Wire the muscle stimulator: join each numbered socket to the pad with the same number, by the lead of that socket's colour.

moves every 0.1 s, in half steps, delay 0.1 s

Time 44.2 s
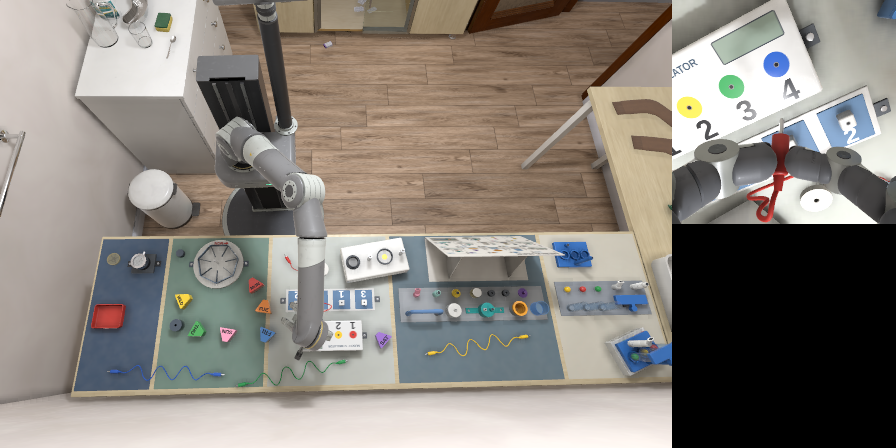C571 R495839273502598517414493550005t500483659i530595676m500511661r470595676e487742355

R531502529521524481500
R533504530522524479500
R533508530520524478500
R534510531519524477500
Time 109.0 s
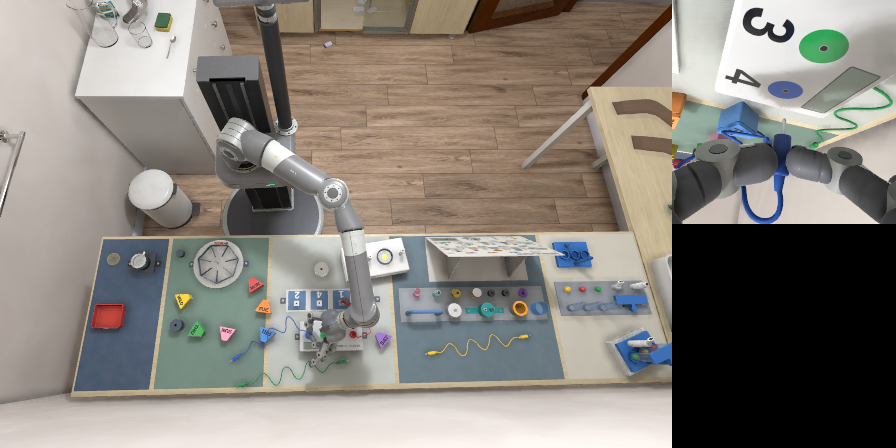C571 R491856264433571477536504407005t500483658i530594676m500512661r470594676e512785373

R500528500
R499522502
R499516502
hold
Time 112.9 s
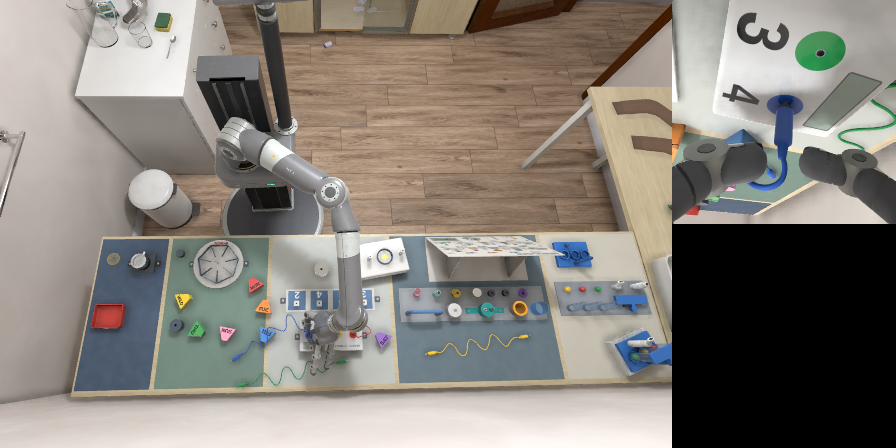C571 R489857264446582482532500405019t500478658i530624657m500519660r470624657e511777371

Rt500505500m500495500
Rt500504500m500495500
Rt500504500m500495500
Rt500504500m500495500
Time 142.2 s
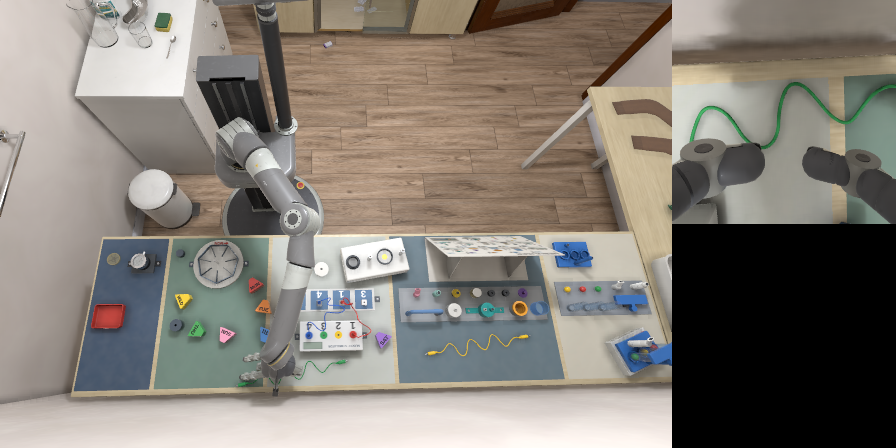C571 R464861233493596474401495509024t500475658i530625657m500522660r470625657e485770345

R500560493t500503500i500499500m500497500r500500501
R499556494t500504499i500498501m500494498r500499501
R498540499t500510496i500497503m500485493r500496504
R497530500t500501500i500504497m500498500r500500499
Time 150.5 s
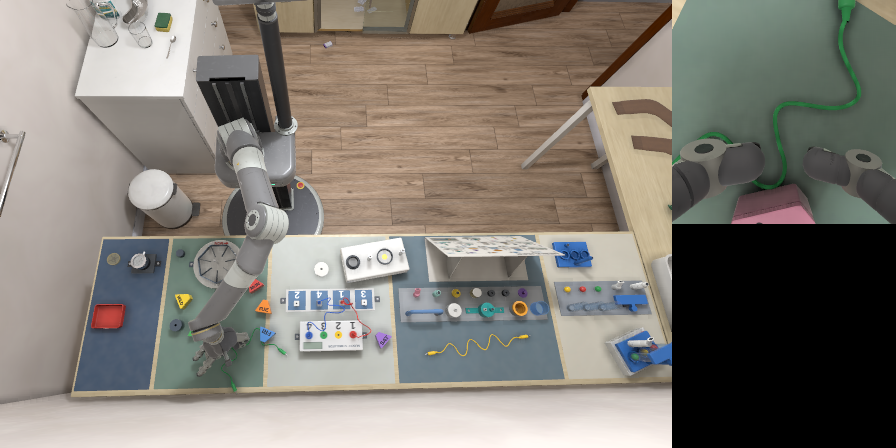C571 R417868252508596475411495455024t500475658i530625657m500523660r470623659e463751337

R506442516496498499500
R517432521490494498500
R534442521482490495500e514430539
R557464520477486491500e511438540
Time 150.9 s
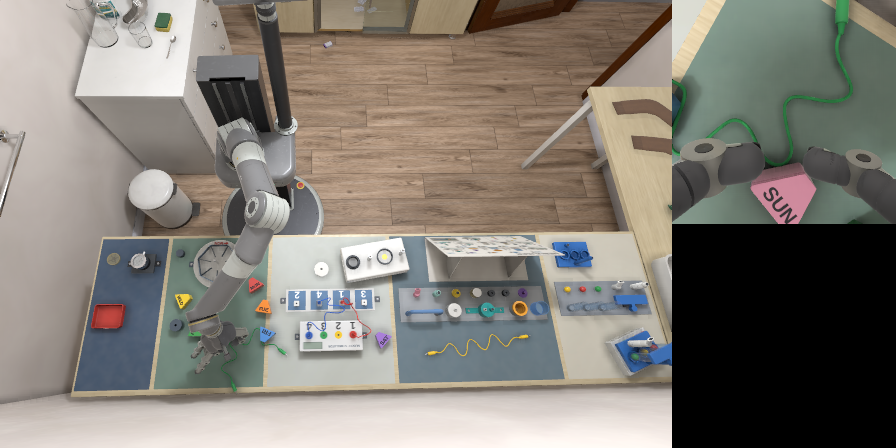C571 R421855256511594467413493452024t500475658i530625657m500523660r470623659e466737344

R569486517474484489500e504448532
R570500512471484489500
R565506512471484489500
R565508512470482487500
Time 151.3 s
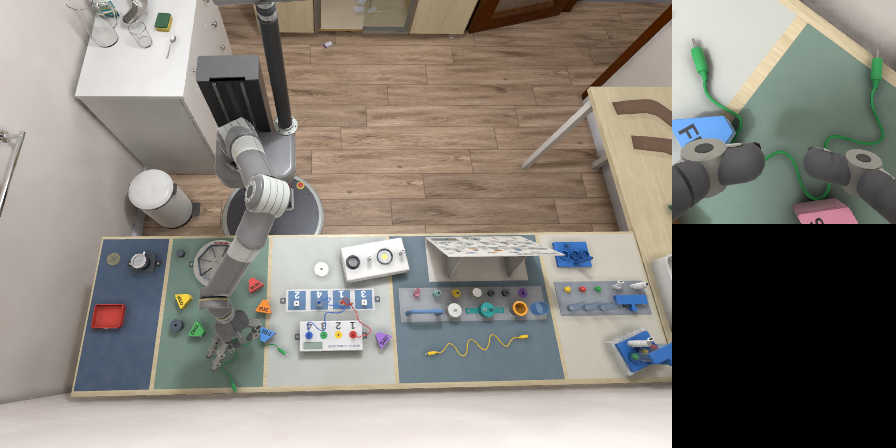C571 R436853258523584450418488443024t500475658i530625657m500523660r470623659e466729349

R566508510472482485500
R567510508472482485500
R563518508476484486500
R551532507479486488500
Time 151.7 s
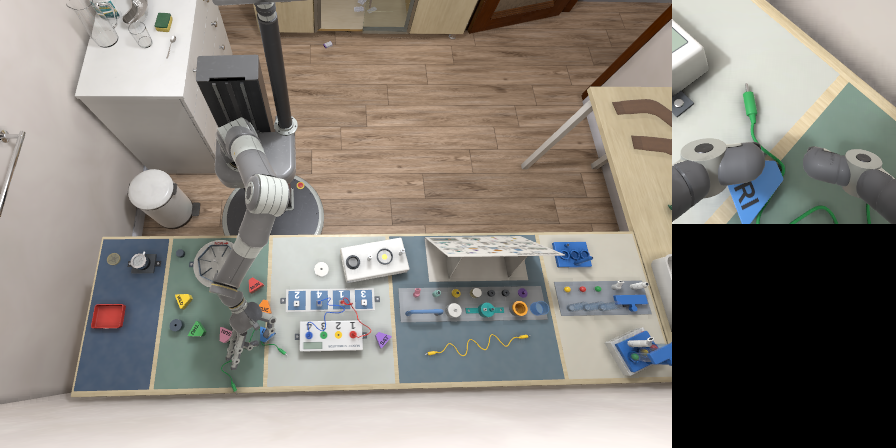C571 R451856260538569438425484436024t500475658i530625657m500523660r470623659e467731348

R534540504486490492500
R518540503493494495500
R509528501
hold
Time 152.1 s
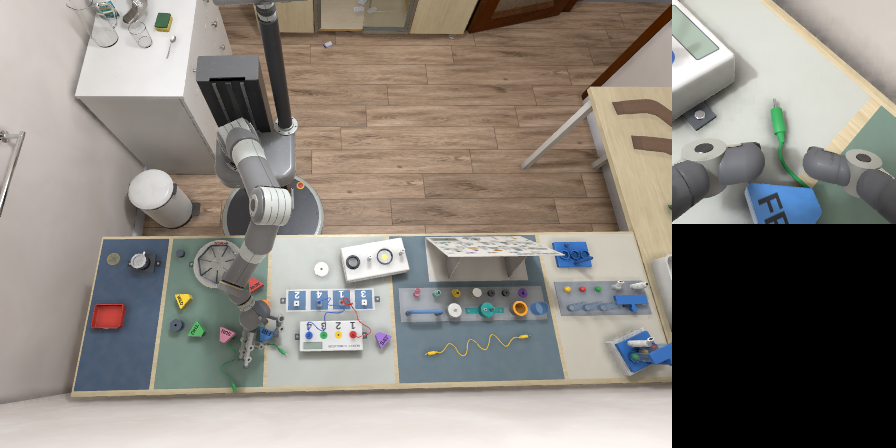C571 R456863261544563436428482433024t500475658i530625657m500523660r470623659e467739344

R499502502
R499500502
hold
R510506485
R527518458
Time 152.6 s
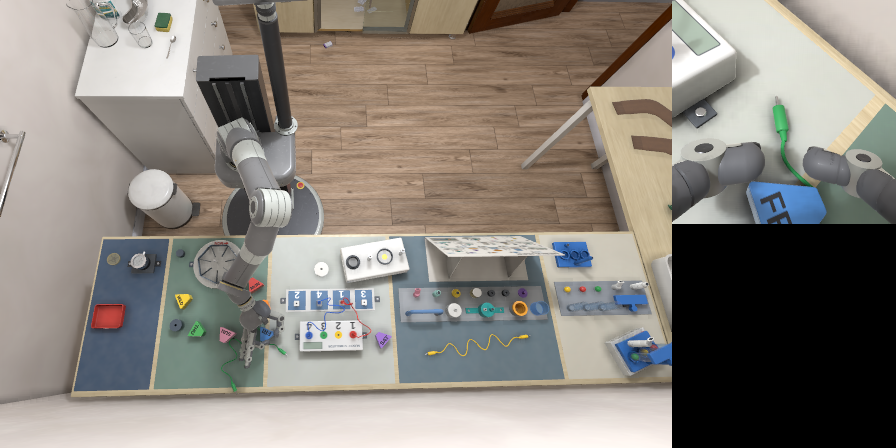C571 R456864261544563436428483433024t500475658i530625657m500523660r470623659e468740344

R534528448
R527532458
R516528474e511538491
R508528486
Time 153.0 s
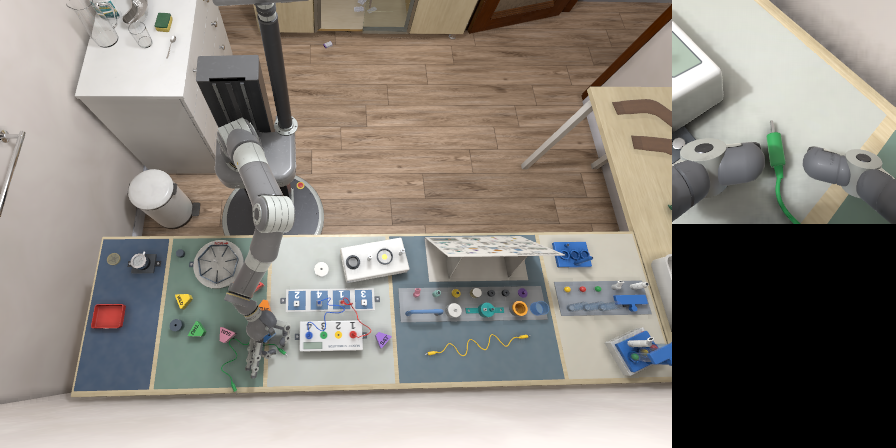C571 R462870251544563437428483433024t500475658i530625657m500523660r470623659e469748341

R505526493
R502518497
R500516500
R500512500
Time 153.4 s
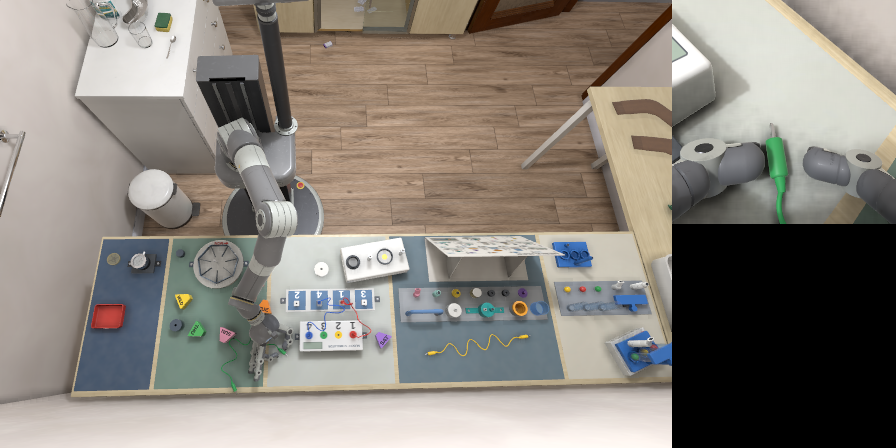C571 R463875250544563436428483433024t500475658i530625657m500523660r470623659e470752340

R500508500
hold
hold
Rt500505500m500495500r500502498
hold
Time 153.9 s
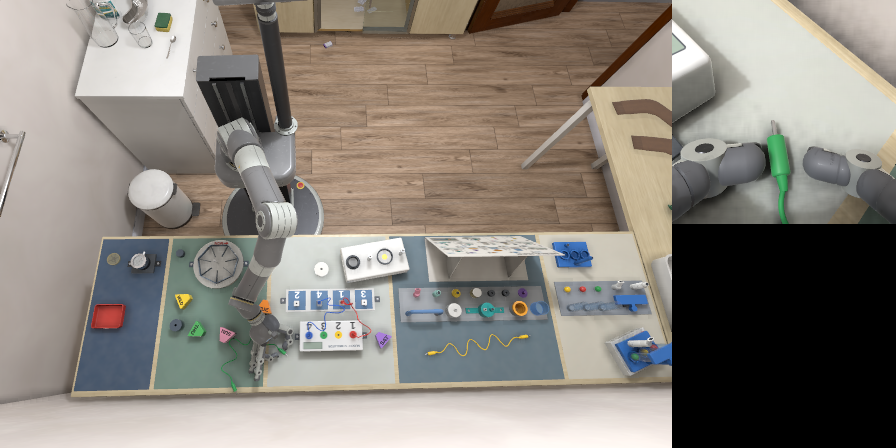C571 R464876250544563437428484433022t500476658i530625657m500522660r470623659e470753340

Rm500495500
Rt500504500m500495500
Rm500495500
Rt500504500m500495500
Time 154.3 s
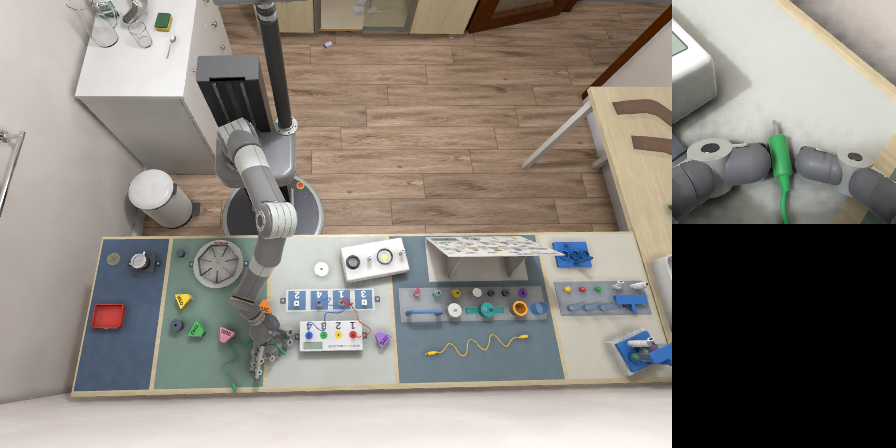C571 R464876250544563437428484433013t500480658i530625657m500516660r470622659e470753340

Rt500504500m500495500
Rt500505500m500495500
Rt500502500m500498500
Rt500506496i500497502m500490494r500501499
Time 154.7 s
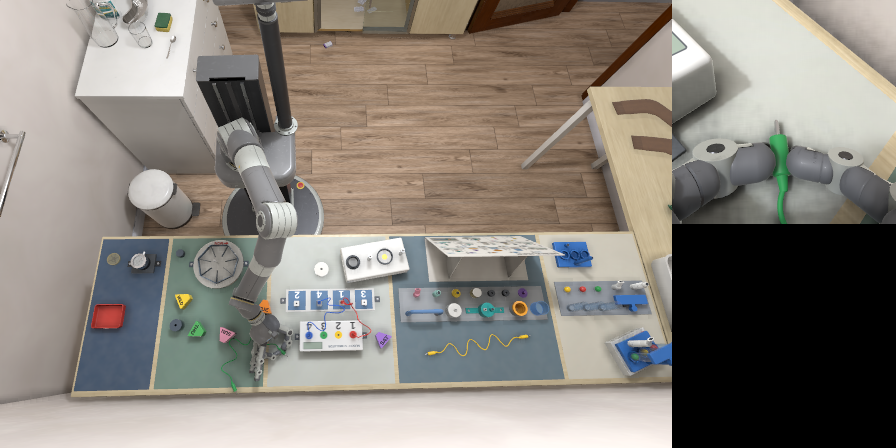C571 R464876250544563437428483433006t500483659i530625657m500511661r470622659e470753340

Rt500512492i500494505m500480486r500497502
Rt500517488i500493506m500472479r500494505
R497498500i500492506r500493506
R497488500t500519488i500492506m500471479r500494504
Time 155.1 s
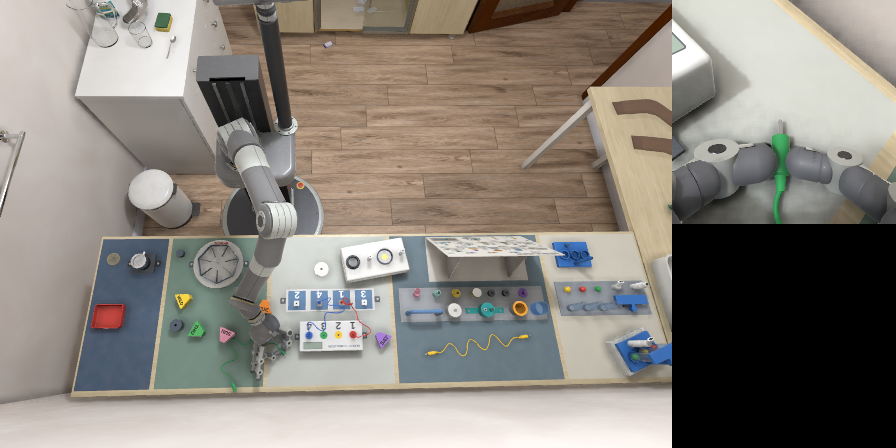C571 R463876250544563436428483433005t500483659i530618662m500511660r470616665e470752340

R500470500t500519487i500492506r500494504
R502452501t500518488i500492505m500473481r500494504
R500458500t500515490i500492505m500477485r500492505
R500480500t500512493i500492505m500482490r500492505
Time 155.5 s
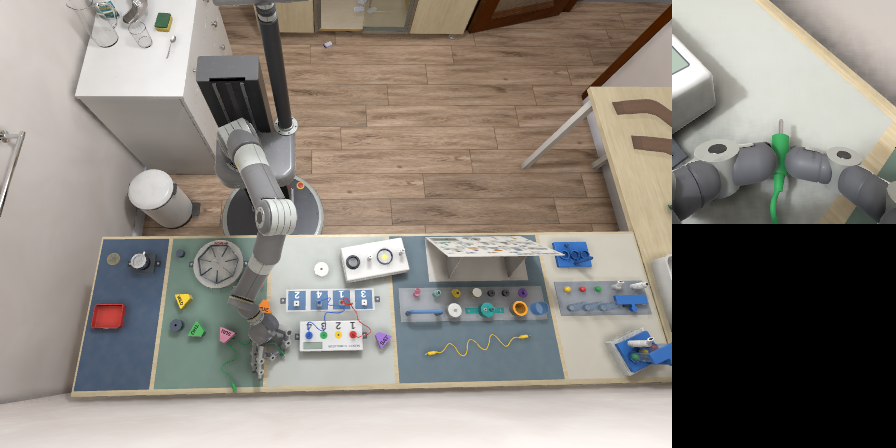C571 R463868250544563436428483433005t500483659i530608669m500511661r470608670e470746342

Rt500510494i500492505m500485492
Ri500492504m500485491r500497502
Ri500495502r500499500
R500496500
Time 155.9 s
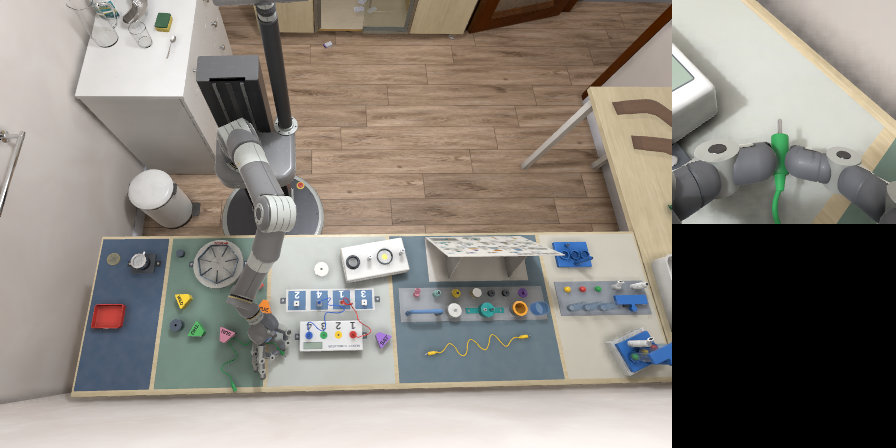C571 R463867250544563436428483433005t500483659i530598675m500511661r470602674e470746342

R500486500i500497501e500488500
R500470500r500498501e500472500
R500456500r500496502e500460500
R500450500e499454502
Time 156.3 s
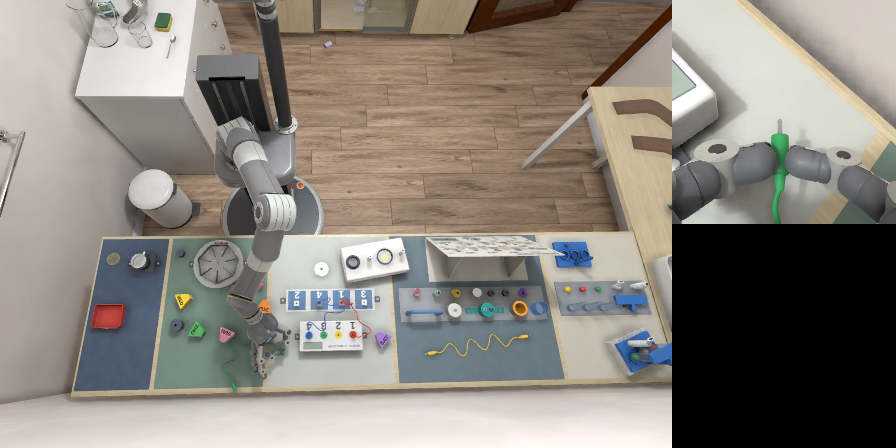C571 R463861250544563436428483433005t500483659i530595676m500511661r470599675e470740343

R500456500e500458500
R500460500e500460500
R500462500e498462499
R500462500e498462499
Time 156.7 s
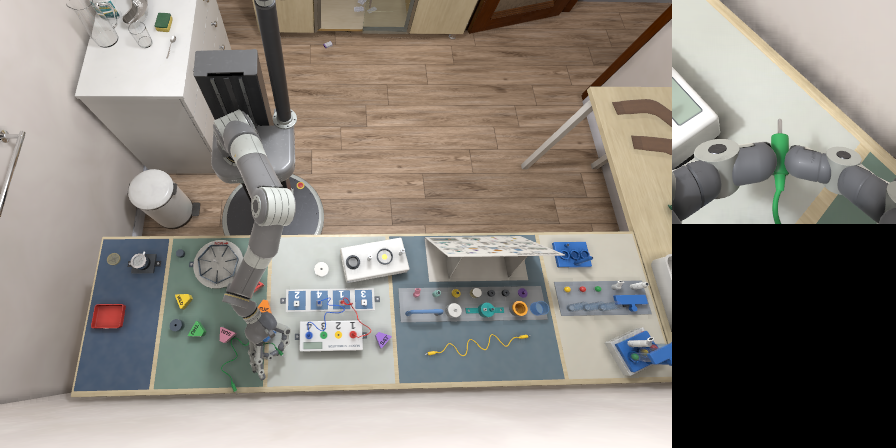C571 R463853250544563436428483433005t500483659i530595676m500511661r470597676e470730343

R500462500e500462500
R500462500e500464500
R500464500e500464500
R500466500e500466497
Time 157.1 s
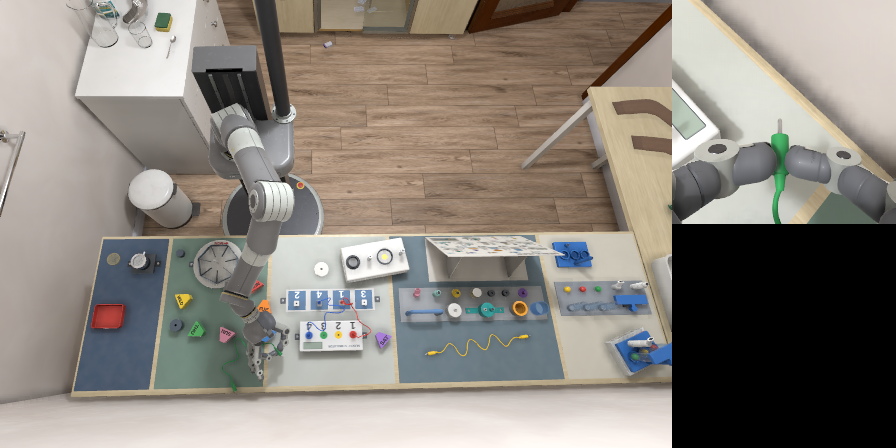C571 R463844250544563436428483433005t500483659i530595676m500511661r470597676e470722343

R500474500e502472494
R499488502
hold
hold
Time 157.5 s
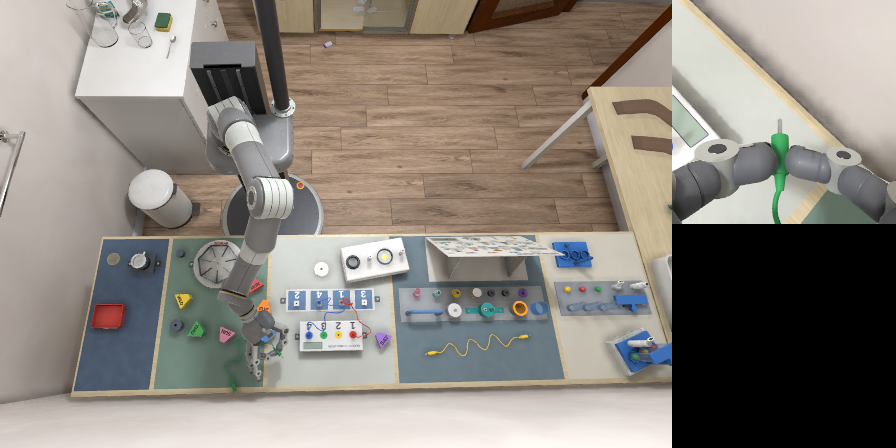C571 R463840250544564436428483433005t500483659i530595676m500511661r470597676e470718342

hold
R500496500
hold
hold
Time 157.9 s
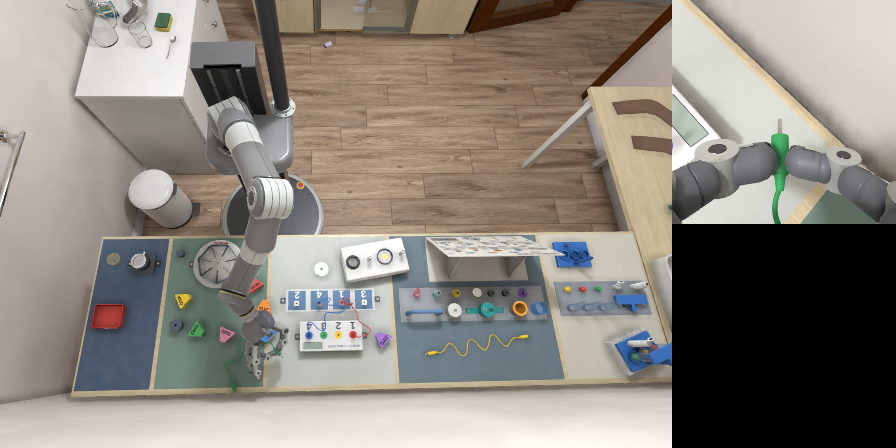C571 R463840250544563436428483433005t500483659i530595676m500511661r470597676e470718342

hold
R497500500
R494500501 B501500502
R493500503 B502500504
R495500504 B502500506
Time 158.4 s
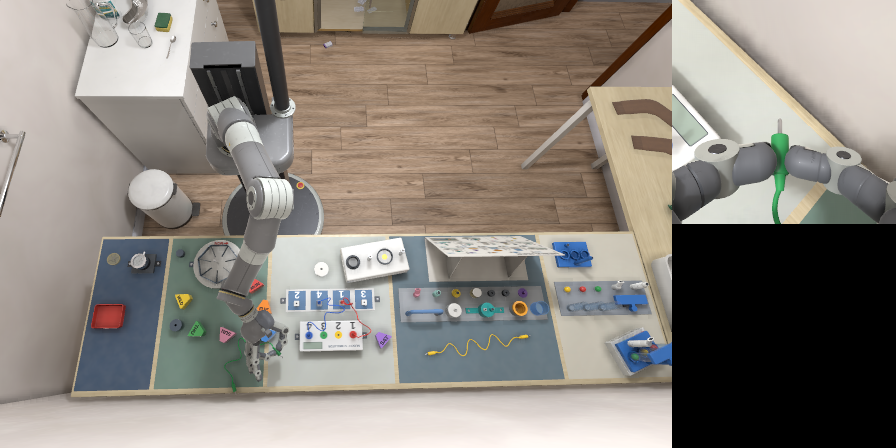C571 R463840250544563436428483433005t500483659i530595676m500511661r470597676e470718342

R492500504500502500500 B503500508
R487498505 B503500509
R480498503500504500500 B504500510
R475500504500504500500 B505500512
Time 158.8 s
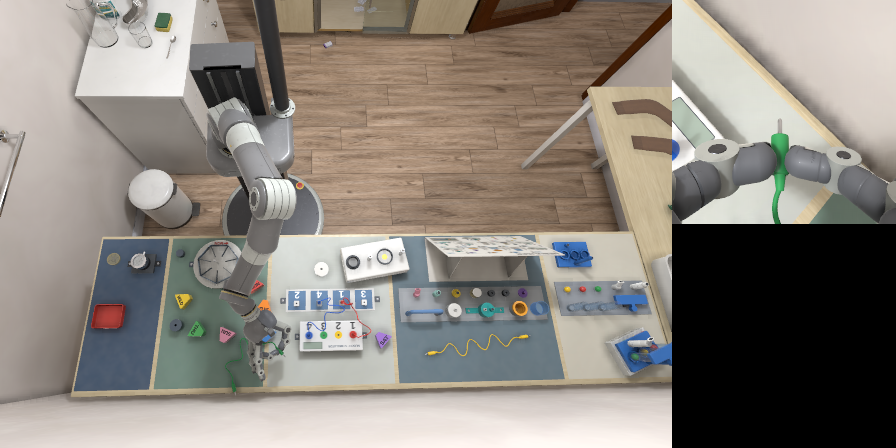C571 R466840250545563437429483432005t500483659i530595676m500511661r470597676e472718341

R474500506500504500500 B506500513
R471500507500504500500 B506500514
R467498506500506500500 B506500516
R462500505500506500500 B506500518
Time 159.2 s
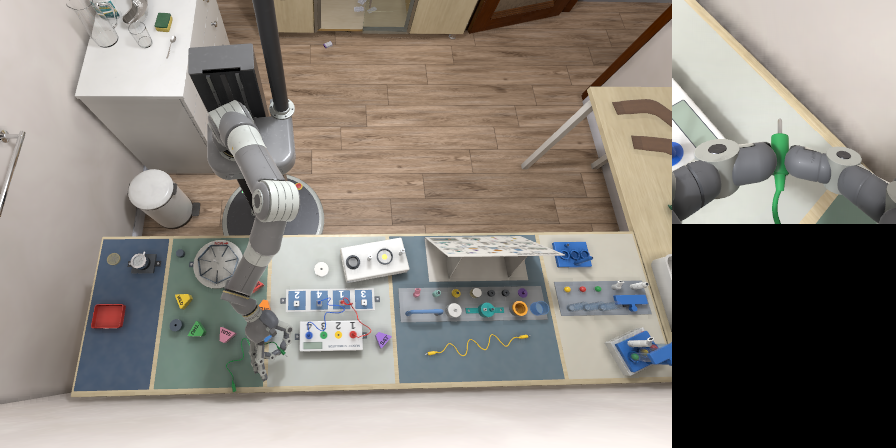C571 R467840251545563437429483432005t500483659i530595676m500511661r470597676e474717340

R459500506500506500500 B507500518
R455500508500506500500 B508500519
R451500507500508500500 B508500520
R448500508500508500500 B508500521
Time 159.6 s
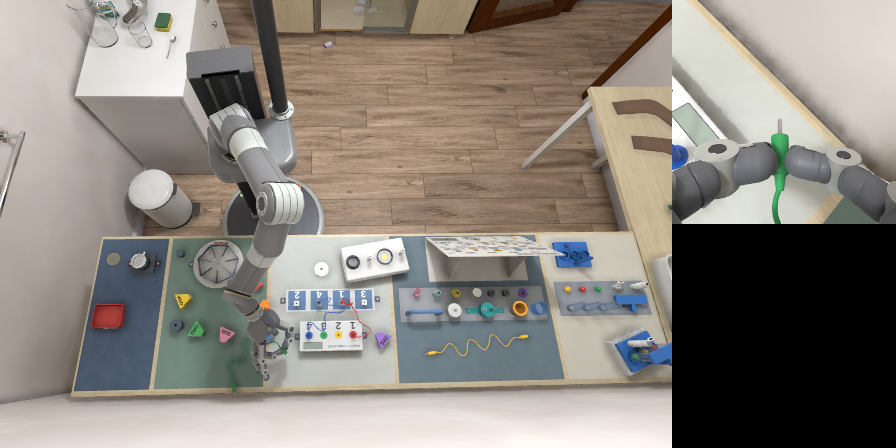C571 R469840251546563437430483431005t500483659i530595676m500511661r470597676e477717338

R448500508500508500500 B509500522
R444500507500508500500 B509500523
R444502507500508500500 B509500523
R441500507500508500500 B509500523
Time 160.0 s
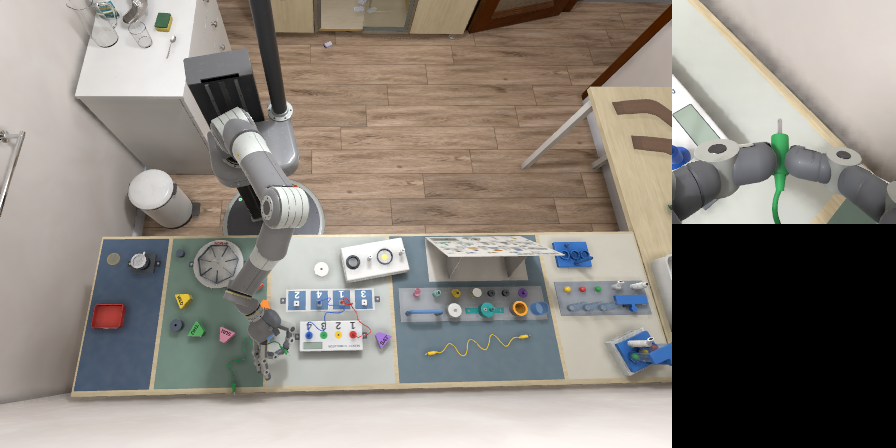C571 R470840251546563438430483431005t500483659i530595676m500511661r470597676e480717335

R438498508500508500500 B510500524
R438500508500510500500 B510500525
R438500505500510500500 B510500525
R438500508500510500500 B510500525
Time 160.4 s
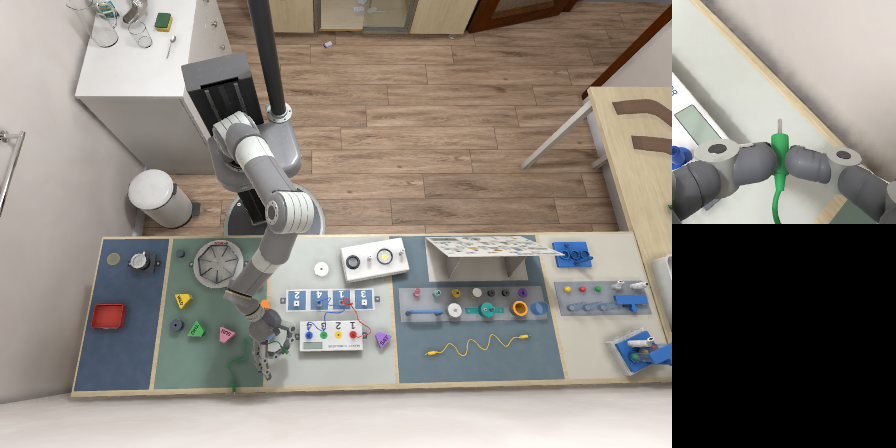C571 R470840251546563438430482430005t500483659i530595676m500511661r470597676e484717332

R434500507500510500500 B510500524
R435500506500510500500 B509500524
R435500506500510500500 B509500524
R438500508500508500500 B509500523
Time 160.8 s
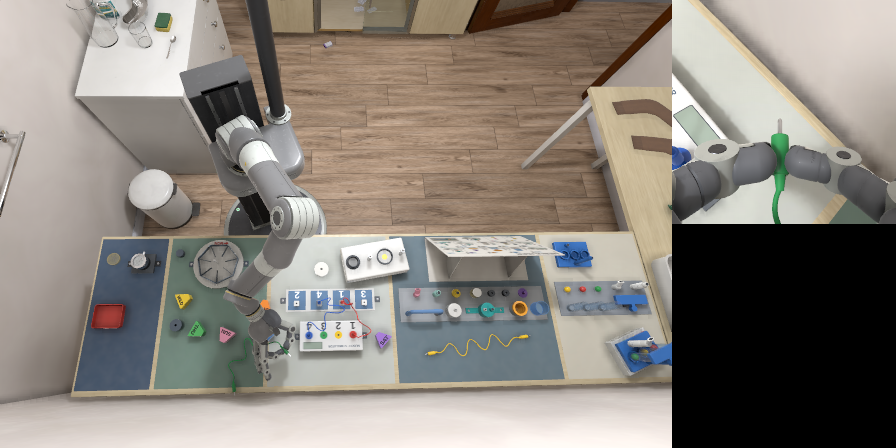C571 R470840251546563438430483431005t500483659i530595676m500511661r470597676e487717328

R439500506500508500500 B509500523
R439500504500510500500 B509500522
R441498505500510500500 B509500522
R443498504500508500500e482506487 B509500521
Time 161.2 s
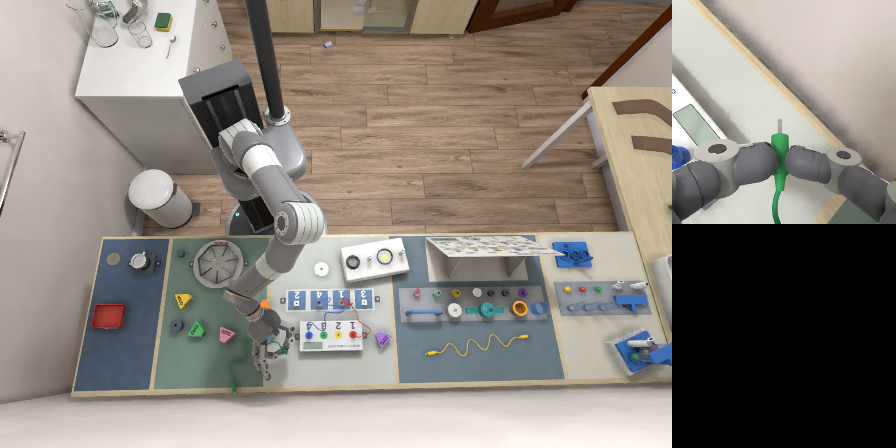C571 R469840251546563438430483431005t500483659i530595676m500511661r470597676e489718325

R445500505500508500500 B508500520
R446502504500508500500 B507500518
R448500505500508500500 B507500517
R451500504500508500500 B507500516
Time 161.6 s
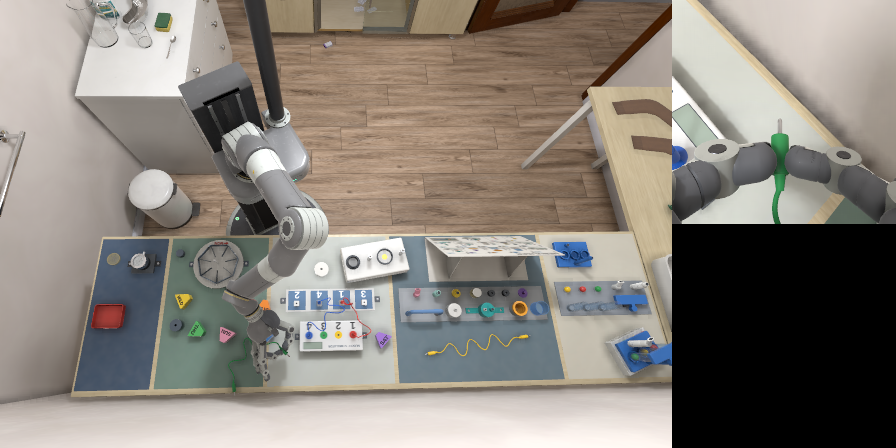C571 R468840250546563437430483431005t500483659i530595676m500511661r470597676e492719322

R456500503500508500500 B506500515
R459500503500506500500 B505500514
R462498502500506500500 B505500512
R464500502500506500500 B505500511
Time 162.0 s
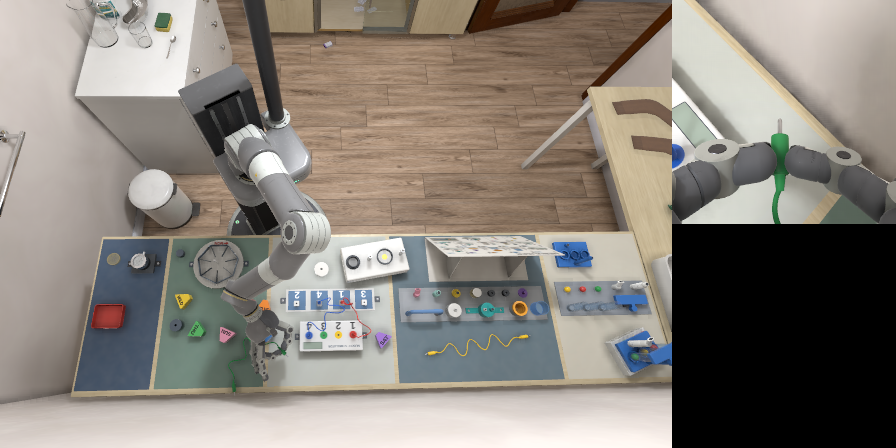C571 R467840250546563437429483432005t500483659i530595676m500511661r470597676e493720320

R467500501500506500500 B504500509
R472500502 B503500508
R477498501500504500500 B502500506
R481500499 B502500505
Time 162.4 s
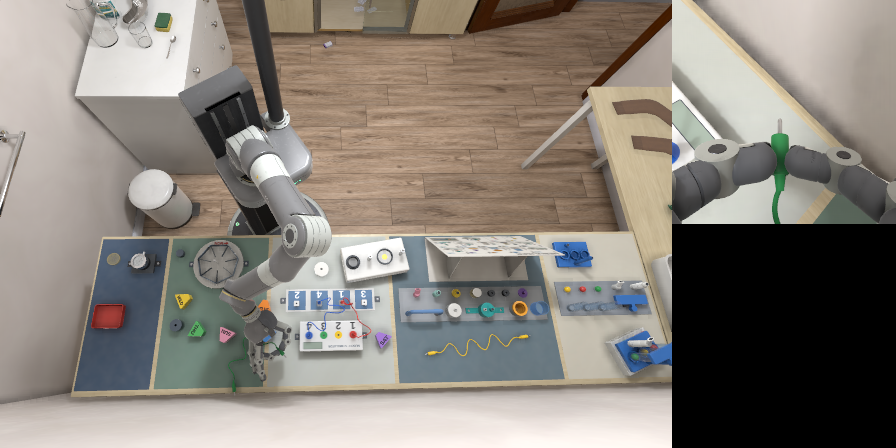C571 R466840250545563437429483432005t500483659i530595676m500511661r470597676e493721318

R484500499500502500500
R488500499500502500500
R490500500
R493500500
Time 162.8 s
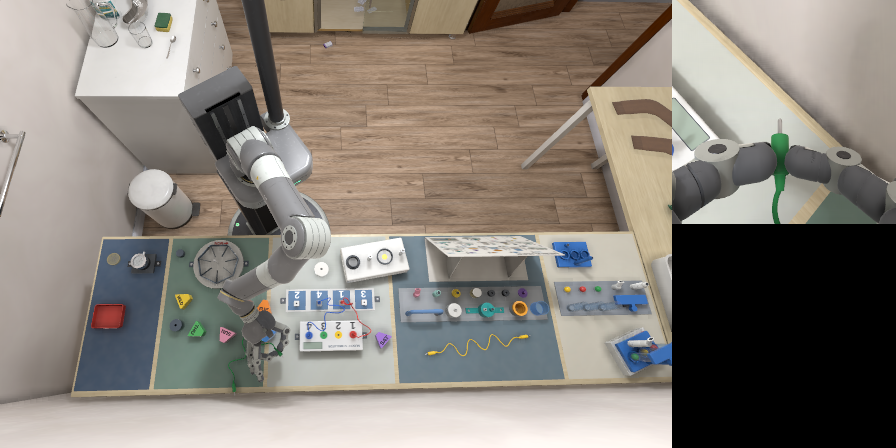C571 R464840250544563436428483433005t500483659i530595676m500511661r470597676e493721317

hold
hold
hold
R514490500508498506500
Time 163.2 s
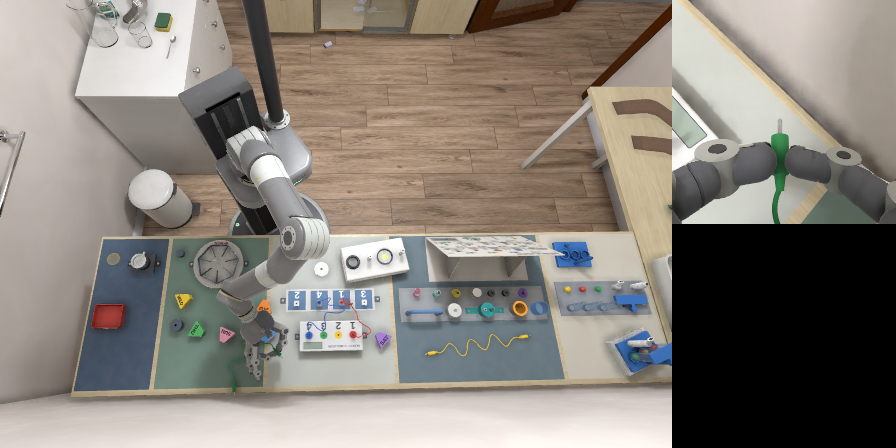C571 R463840249544563436428483433005t500483659i530595676m500511661r470597676e492721317

R529482501517496514500
R543490501524496522500m500484489r500499500
R549506503527496524500t500512492m500481487
R549510500528496527500t500514491m500478485r500499500
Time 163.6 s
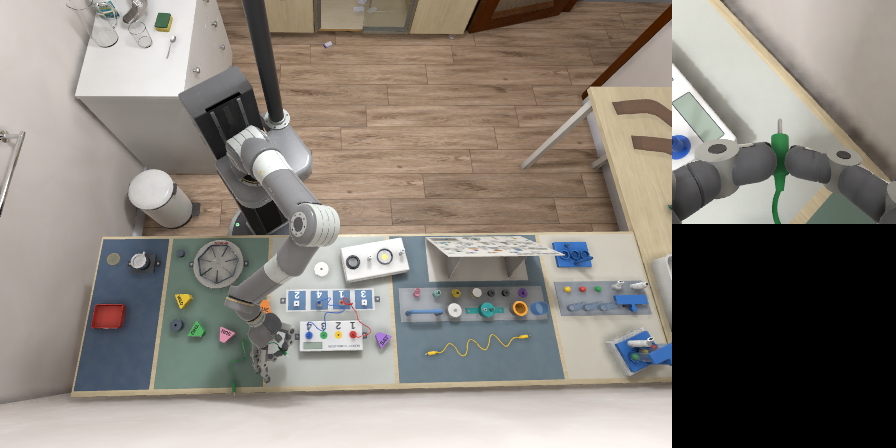C571 R471839250537578449432485428005t500483659i530595676m500511661r470596676e501714326

R546506498529494528500t500516490m500476483r500498500
R544500499528494530500t500518488m500473480
R542498500527494528500t500519487m500471478e544506538
R542498500527494528500e546522532
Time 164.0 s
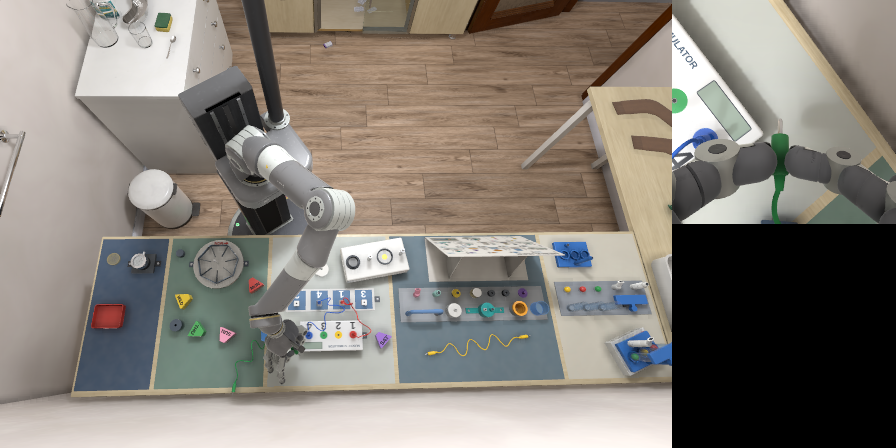C571 R481840250521592468439487422005t500483659i530595676m500511661r470594676e510713334

R542500500525494530500e547536528
R540502499524494529500e546548525
R539508500524492529500
R538510502524492532500
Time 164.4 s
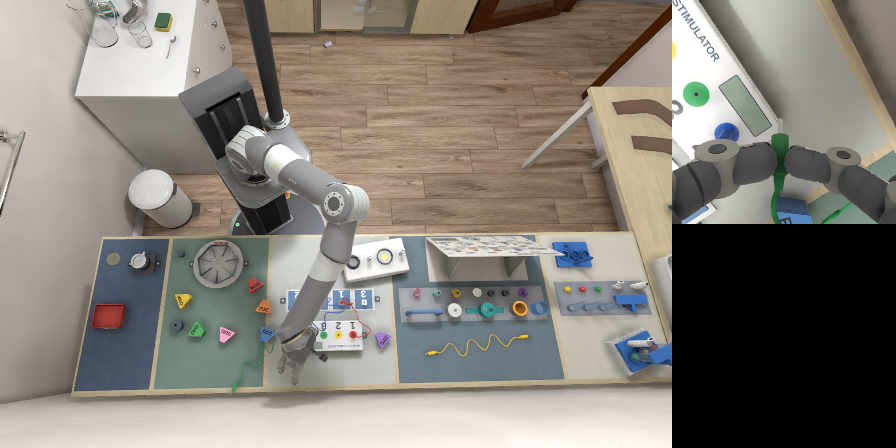C571 R489841251501599487446489417005t500483659i530595676m500511661r470594676e519722339

R538510502523494533500
R538510502521494532500
R537512499521492532500
R537514499521492532500
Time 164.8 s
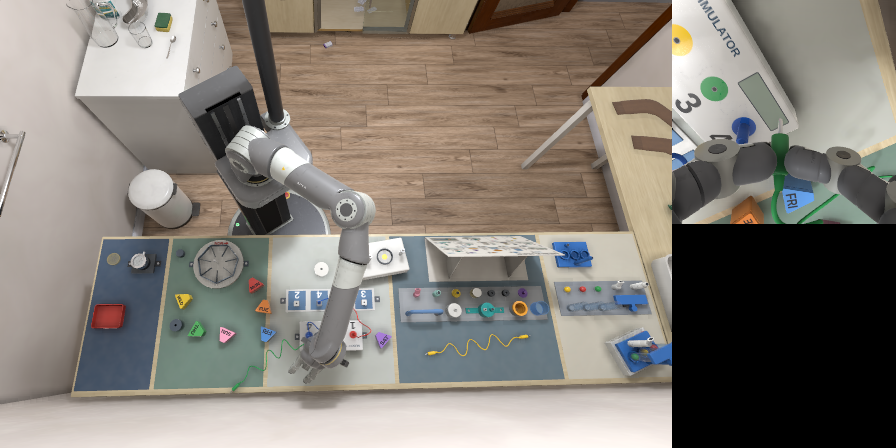C571 R498843251474596504453491412005t500483659i530595676m500511661r470594676e524737340

R538516502520492531500
R540518506519490533500
R540518513519490533500
R529514528519492533500
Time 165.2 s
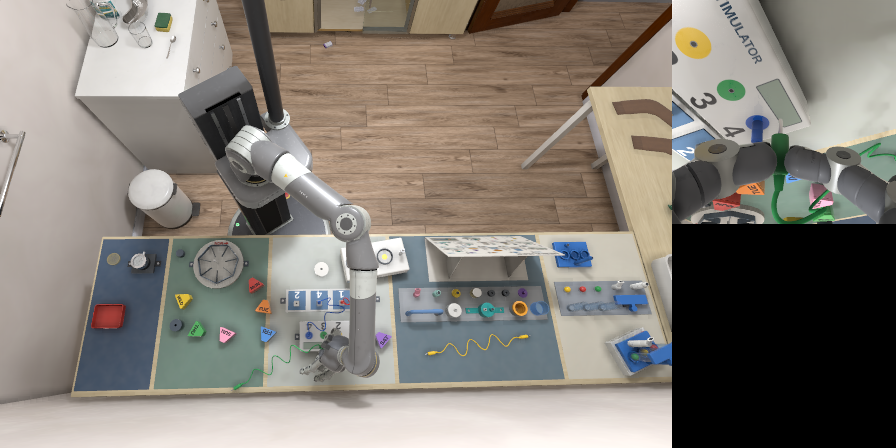C571 R505846253453587514460493408005t500483659i530595676m500511661r470594676e522753335

R517508539517492531500
R506506543513492524500
R500510542510494517500
R495520531506498509500t500518487i500499500m500473480r500500501
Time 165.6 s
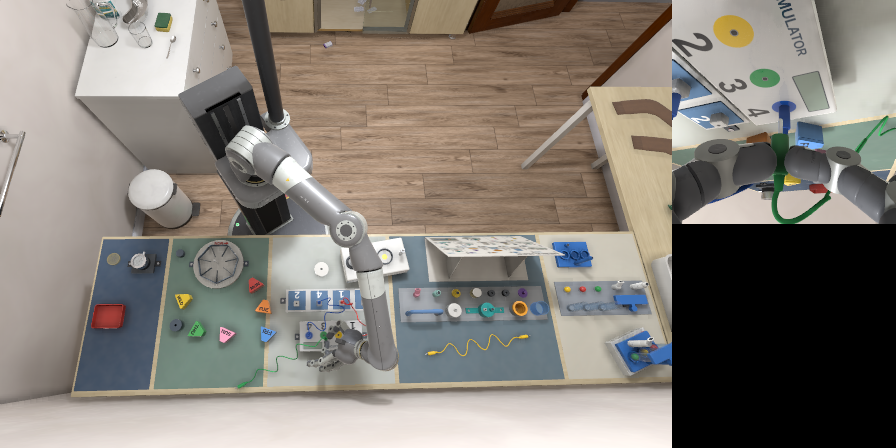C571 R507848262437575518467495406005t500483659i530595676m500511661r470594676e523761338

R495528518502500504500t500517489m500475483r500499501
R497520508t500513492i500496502m500480487r500496502
Rt500510494m500485491
R500500500i500499501r500499500
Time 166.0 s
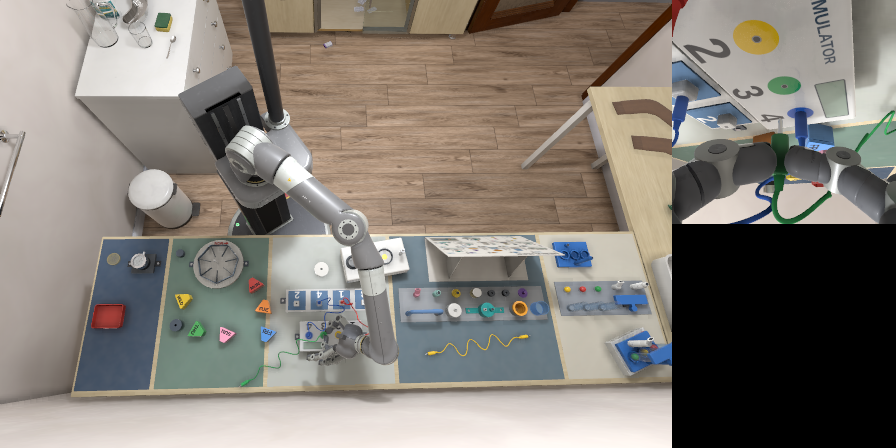C571 R506852264435574519467495406005t500483659i530592678m500511661r470592678e524764339

Ri500501499r500501499
R500502500
R497516498502500501500i500502499r500502499
R493532495504498501500e483534486
R493536495504496501500
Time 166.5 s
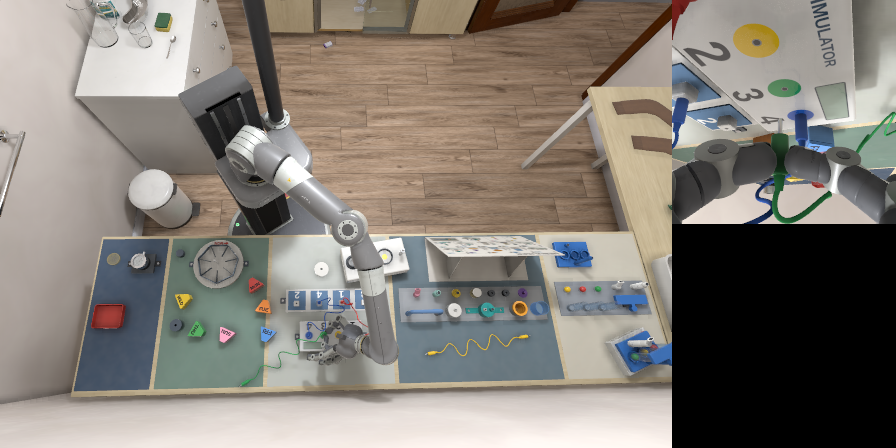C571 R506854264435573520467496406005t500483659i530593677m500511661r470593677e522767337

R497530498
R500522500
R500516500
R500510500
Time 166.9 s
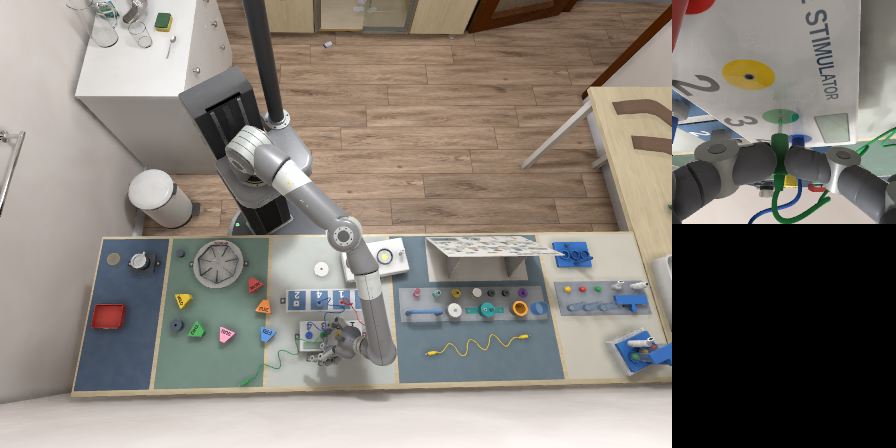C571 R505860264434573520469497405005t500483659i530594676m500511661r470593676e520772335

hold
Rt500511493i500501500m500484490r500501500
R500500500t500513492m500481488
R500502500t500515490m500477484r500501500
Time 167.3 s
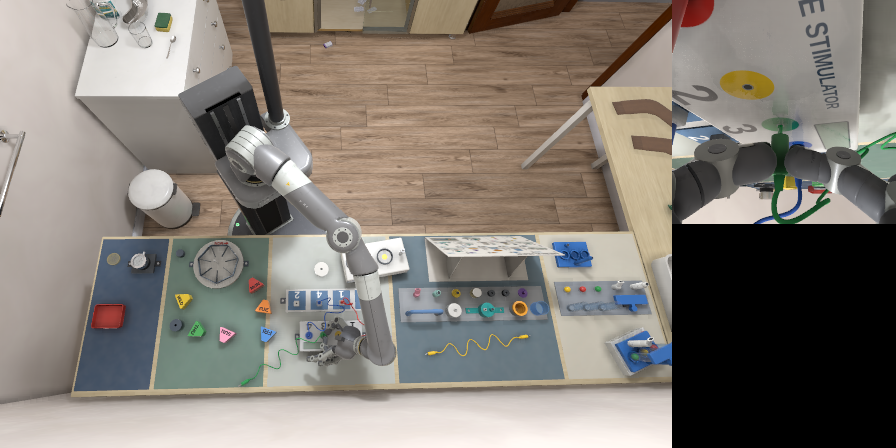C571 R505861264434573520469497405005t500483659i530595676m500511661r470594676e520772335

R500506500i500499500m500478485
R500512500t500512492i500497501m500483489r500498501
R500514500t500514491i500499500m500480487r500499501
R499516502t500515490m500477484
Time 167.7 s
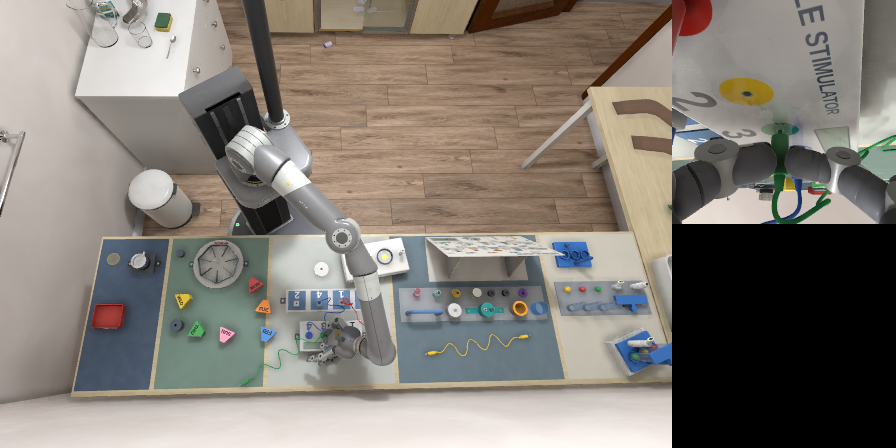C571 R505862263434573520469497405005t500483659i530593677m500511661r470594677e519773335

R499516502t500517489m500475482
R500514500t500519488i500501500m500472480r500500499
Rt500519487m500471479
hold
